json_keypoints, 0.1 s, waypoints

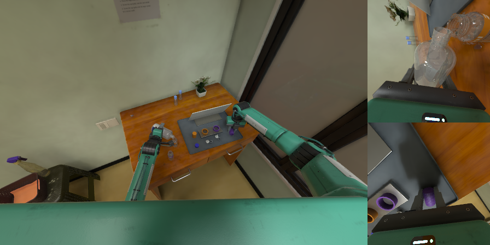R 646 -335 16, -4 1 -100, -14 -99 0, 27. L 627 126 76, 89 -14 -42, -40 19 -90, 60. Base. Head -1 52. Camera 130 -3 776, 62 -1 -79, -2 -100 0
{"right": {"points": [651.0, -336.2, 136.4, 649.3, -312.2, 16.5, 642.8, -358.6, 16.5]}, "left": {"points": [519.6, 143.7, 126.4, 611.2, 133.9, 39.8, 642.6, 118.8, 111.3]}, "base": [0.0, 0.0, 0.000], "head": [-0.019, 0.903]}

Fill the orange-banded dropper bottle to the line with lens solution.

{"right": {"points": [651.4, -335.7, 136.2, 649.4, -314.6, 16.3, 643.6, -356.2, 16.4]}, "left": {"points": [519.5, 144.5, 124.1, 611.9, 134.3, 39.4, 641.6, 119.5, 107.0]}, "head": [-0.028, 0.892]}
